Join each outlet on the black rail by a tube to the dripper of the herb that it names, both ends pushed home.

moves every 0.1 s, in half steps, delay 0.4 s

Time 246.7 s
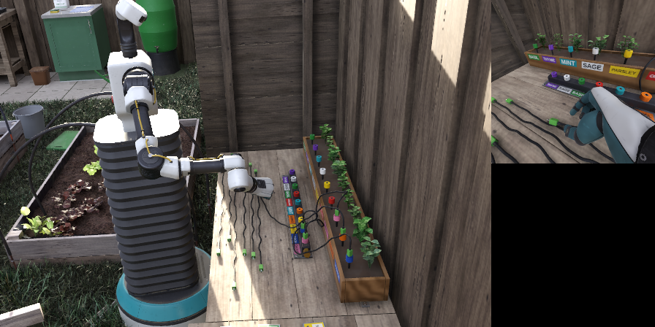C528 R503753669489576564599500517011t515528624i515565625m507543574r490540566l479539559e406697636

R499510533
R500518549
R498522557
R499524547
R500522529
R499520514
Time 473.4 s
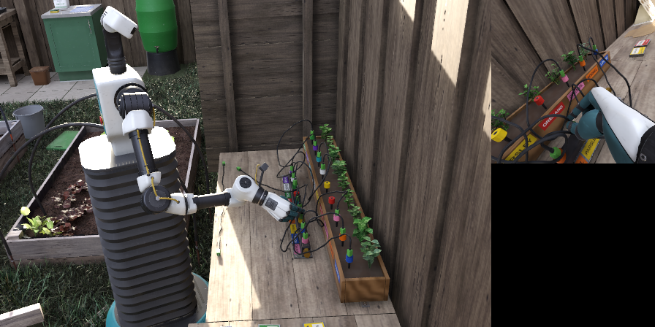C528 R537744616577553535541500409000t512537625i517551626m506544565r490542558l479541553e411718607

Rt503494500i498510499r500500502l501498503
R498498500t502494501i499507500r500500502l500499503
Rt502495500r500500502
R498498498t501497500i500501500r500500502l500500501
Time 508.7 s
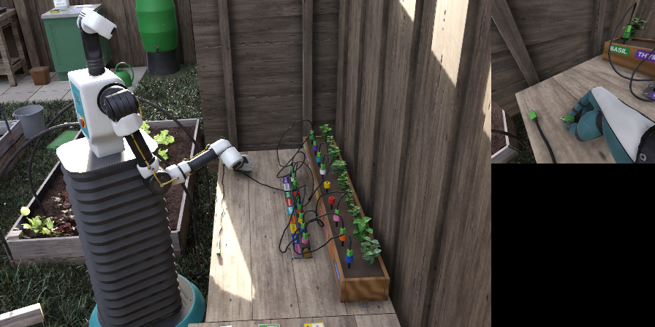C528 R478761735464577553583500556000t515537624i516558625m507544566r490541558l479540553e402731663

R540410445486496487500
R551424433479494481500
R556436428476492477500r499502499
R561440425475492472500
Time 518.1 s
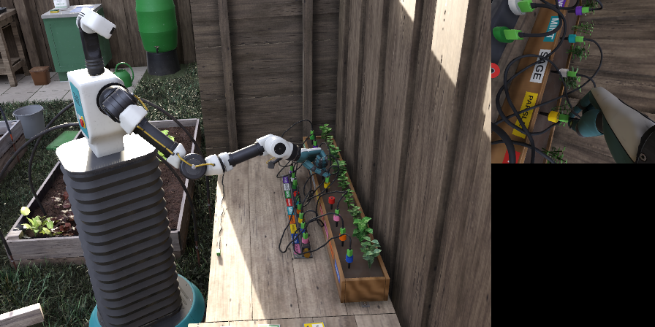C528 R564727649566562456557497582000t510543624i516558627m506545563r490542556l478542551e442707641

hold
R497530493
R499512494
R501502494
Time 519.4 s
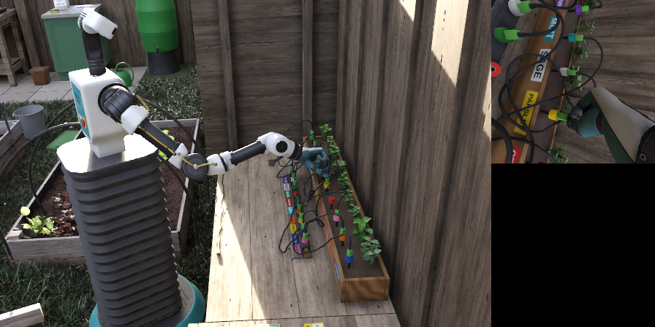C528 R564726648562565456558500581000t514541624i516557627m506545563r489542556l478542551e443706640

R498494502t501506497i501490496m500498503r500500503l501499503
Rt500493499i500503498m500499507r501498508l501497505
R493492505t500489500i499508499r500499506l500499504
R476490516t499489500i499510499r500499503l500499502
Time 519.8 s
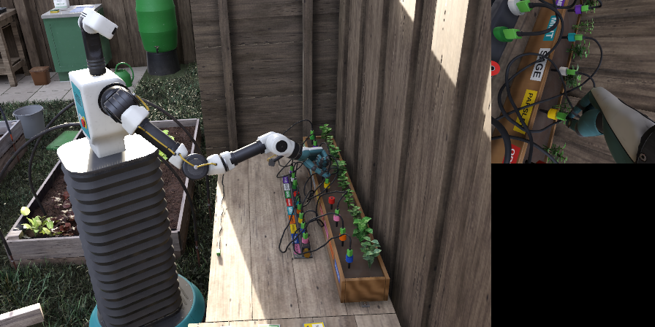C528 R564726647562564456558500581000t515541625i516556627m506545563r490542556l478542551e443706640

R457490528i499507500m500500502r500500502l500500502
R439474540t500498500i500502500m500500502r500500502
R425454546m500500502r500500502l501500502
R419436536502502502500m500500502r500500502l501500502
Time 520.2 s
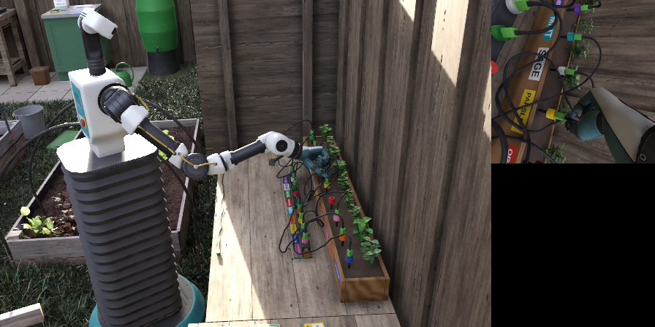C528 R564725648563564455558499581004t515533624i515561625m506544570r490541563l478540556e442706640

R416434521502506502500m500500502
R405458503503510505500m500500502l500500501
R396492489507514507500
R390516479509516508500
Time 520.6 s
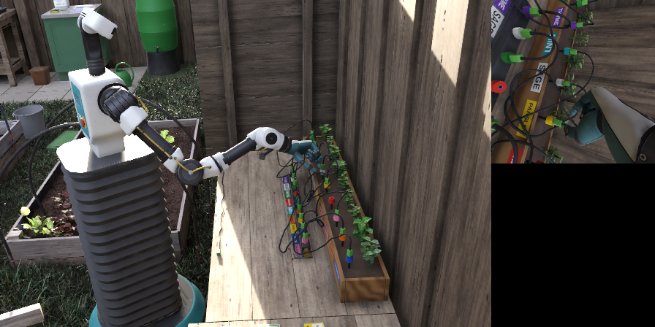C528 R551718656563564456558499581011t515529624i515565625m506543572r490541565l479539558e436712637

R390526477509518506500
R392530478507520507500
R394530480507520507500
R394532480507518507500
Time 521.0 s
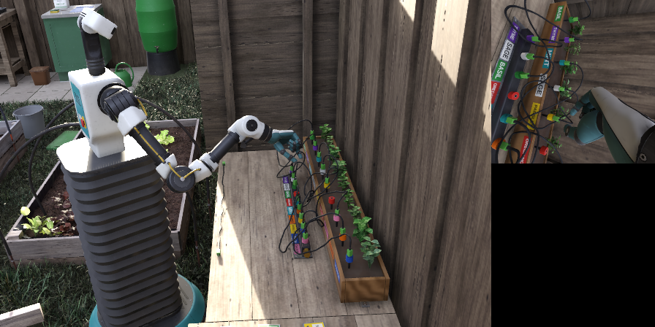C528 R532712656558567453564499577010t515529624i515565625m507543574r490541566l479539559e426715625

R398530479507516507500
R418524481507514507500
R441516488505512505500
R470510496
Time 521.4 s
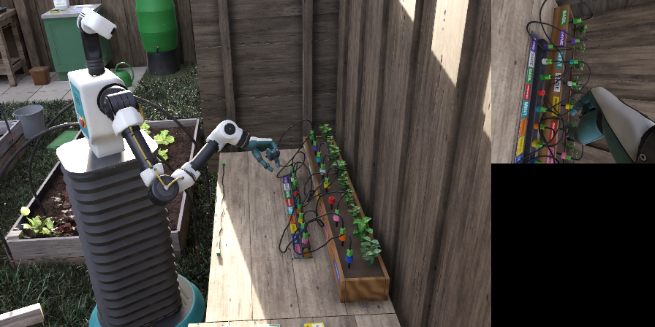C528 R508719650548572450574497567010t515529624i515565625m507543574r490541566l478539559e412714610

R489504502
hold
hold
hold
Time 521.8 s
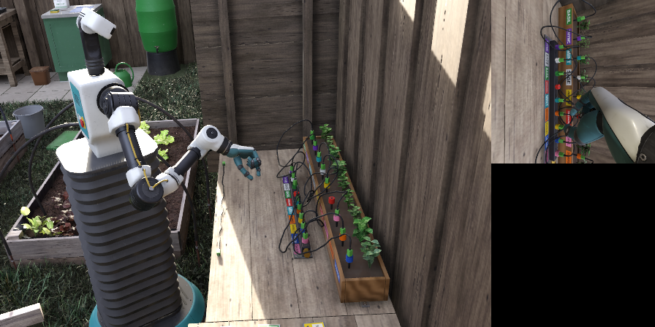C528 R495723647542575450579497561010t515529624i515565625m507543574r490541566l478539559e405708600

hold
hold
R501500504
hold
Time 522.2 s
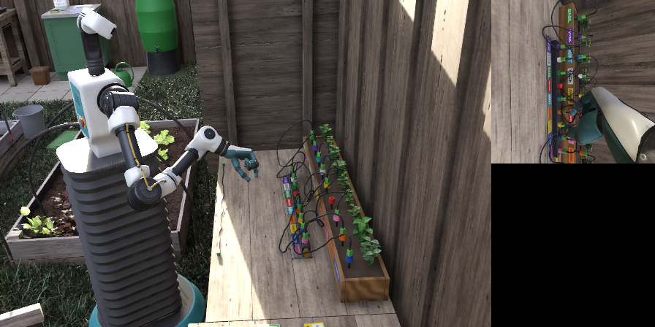C528 R495724647542576449579497561010t515529624i515565625m507543574r490541566l478539559e405708600

R501500504
hold
hold
hold
B501499496
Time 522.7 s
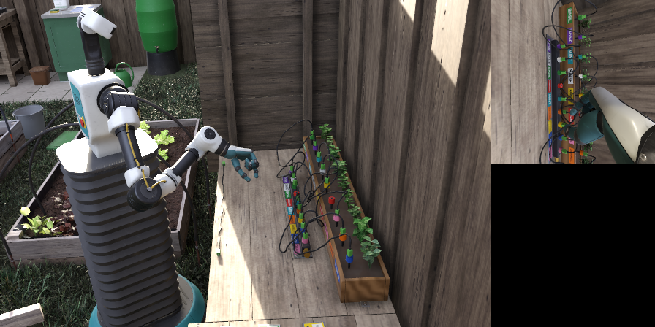C528 R495724647542576449579497561010t515529624i515565625m507543574r490541566l478539559e404709601

B505495483
B511490466
B516485450
B519482439
B521479433
B521480433
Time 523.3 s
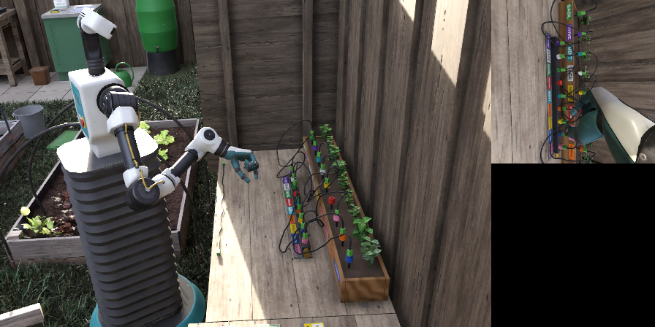C528 R495723640539575447582497557010t515529624i515565625m507543574r490541566l478539559e403709598

B520481437
B516485449
B511489464
B505495482
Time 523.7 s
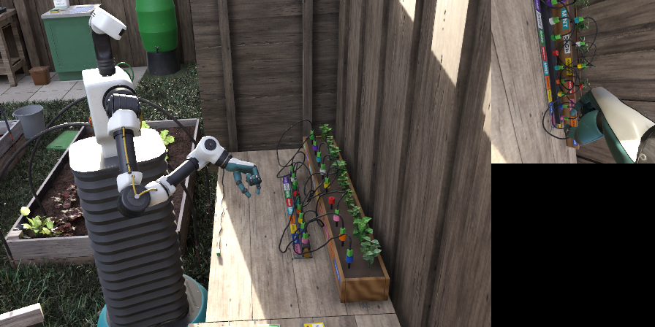C528 R495724611528576441591497541010t515529624i515565625m507543574r490541566l478539559e395708587

hold
hold
hold
hold
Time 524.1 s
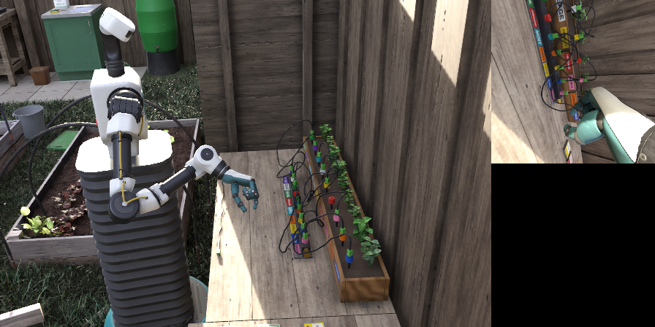C528 R491724594521576438595497530010t515529624i515565625m507543574r490541566l478539559e390709583

hold
R485510501502506500500
R465520501506512501500
R441532500509518504500
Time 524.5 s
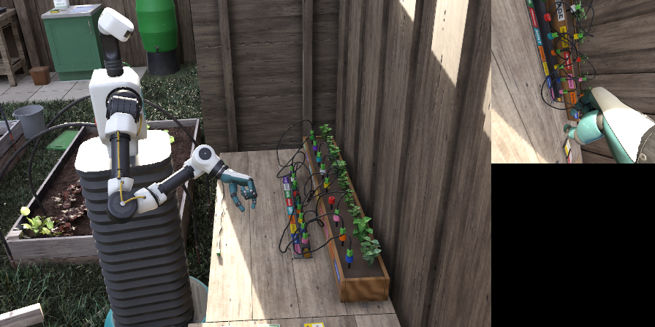C528 R491724596522575438595497530010t515529624i515565625m507543574r490541566l478539559e390709583

R424542494513524505500
R416552493515528505500
R418558491513526505500
R433568488511522506500
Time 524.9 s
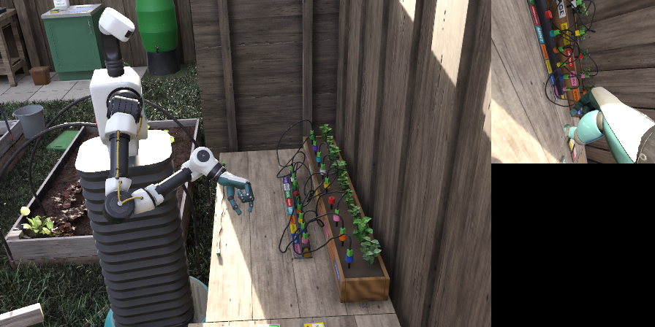C528 R482729594515579440598498521010t515529624i515565625m507543574r490541566l478539559e385706580

R452576484507516504500
R475568485505510503500
R490550488
R501526494
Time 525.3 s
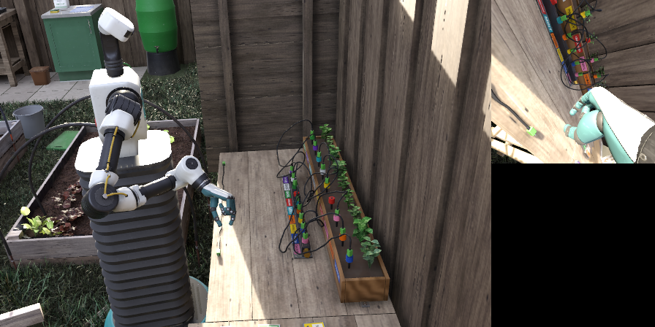C528 R467740592504584445600499506010t515529624i515565625m507543574r490541566l478539559e375695573

hold
R504500503
hold
hold
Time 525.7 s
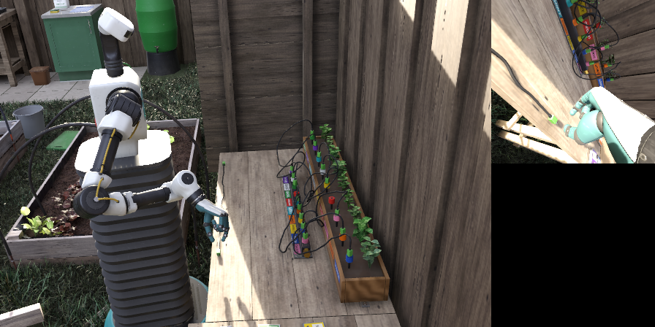C528 R464751589500585447600500502010t515529624i515565625m507543574r490541566l478539559e368700579

R501510506
R501524506500502500500
R501538504
R502542502
R502536502
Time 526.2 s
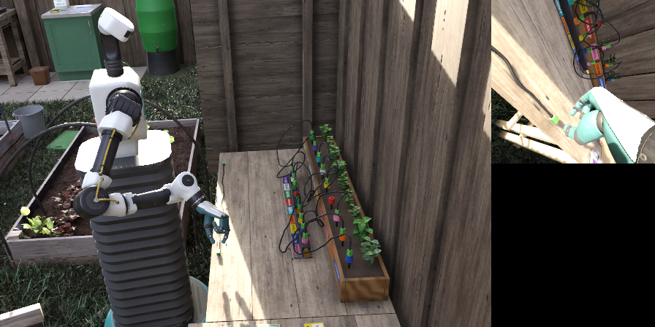C528 R464753589500585447600501501010t515529624i515565625m507543574r490541566l478539559e367702580

R502524500
R502512500
hold
hold
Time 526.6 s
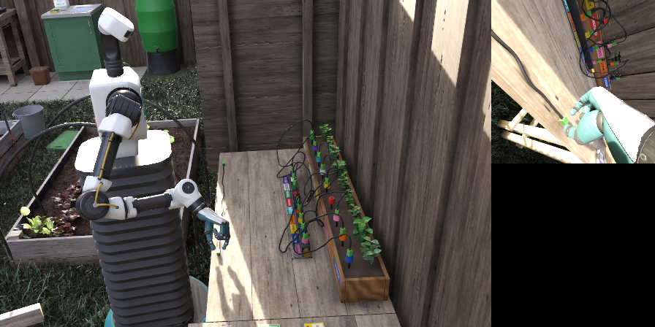C528 R464760589500585447600501501010t515529624i515565625m507543574r490541566l478539559e364710590

Rt500505500i500496500
hold
Rt500505500i500496500
Rt500505500i500496500
Ri500496500
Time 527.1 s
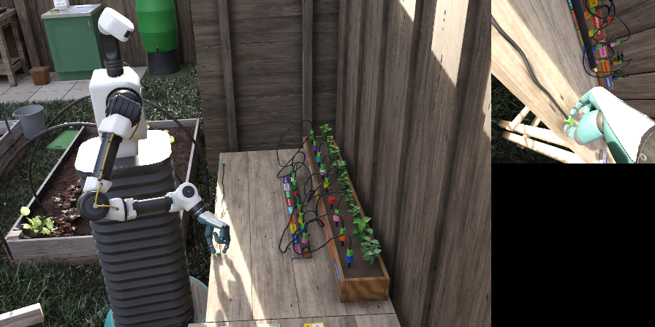C528 R464762589500585447600500501009t515530624i515564625m507543574r490541566l478539559e364711591

Rt500501500i500499500
Rt501510496i502490496m500500499r500500499l500500499
Rt502520492i503480492m500500497r500500497l501500497
Rt503523490i504478490
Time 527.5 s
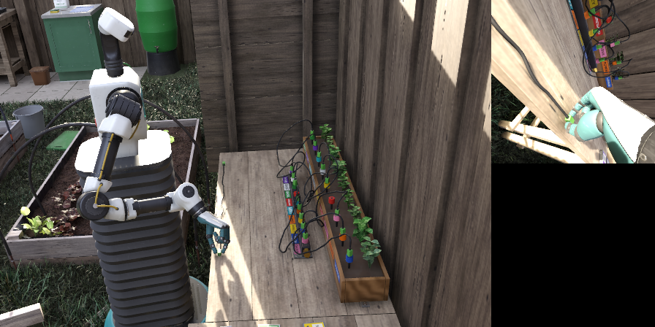C528 R464762589500585447600500501002t515535625i515560626m506543574r490541566l478539559e364711591

Rt502515495i503485495m500500497r500500497l501501497
R502498502t501511496i502489496m500500497r500500497
Rt501512496i501487496m500500497r500500497l500500498
Rt501511496i501489496m500500497r500500497l500500498
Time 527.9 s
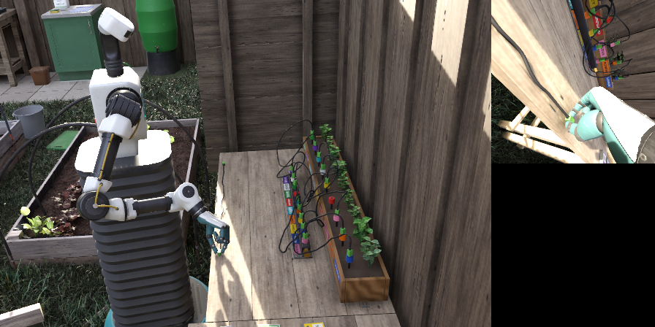C528 R464762589500585447600500501000t515537624i516559625m507544572r490541564l479539557e364711591

Rm500500497l500500498
R502494502m500500497r500501497l500501498
R504478503m500500497l500501498
R511456506
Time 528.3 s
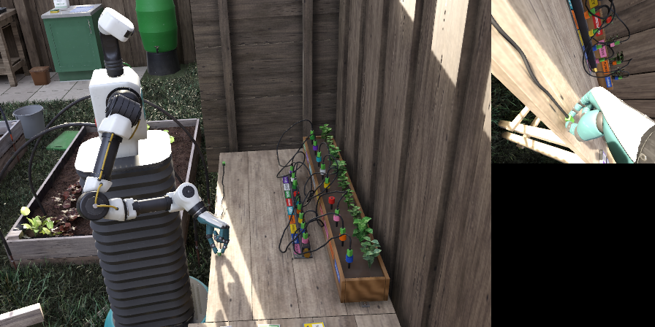C528 R464762589500585447600500501000t515536624i516559625m507544568r490541560l479540554e364711591

R532436513m500501498r499501498l500501499
R553424521502502498500
R568422526511508494500
R574428528520514490500
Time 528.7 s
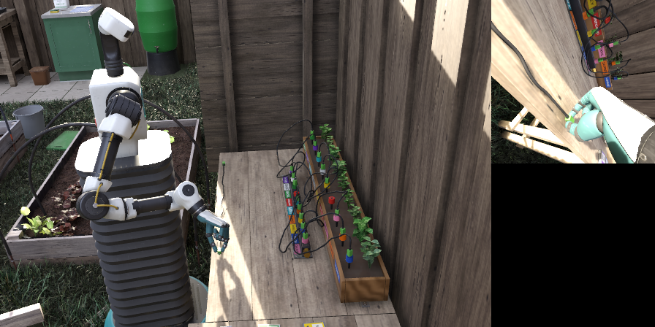C528 R464758589500585447600500501000t515536624i516559625m507544565r490541557l478541552e365709588

R570438525527518487500
R567442522530520486500
R563446521530520484500
R563446521530520484500
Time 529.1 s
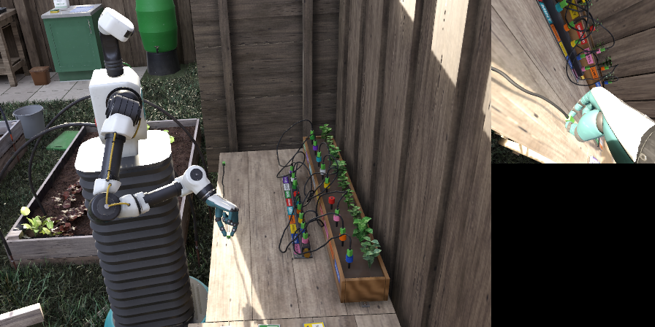C528 R476744594501589454600497496001t515536624i516559625m507545563r490542556l478542551e378712587

R565448524530520484500
R565450524530520486500
R563456523530520486500
R563458521528518483500
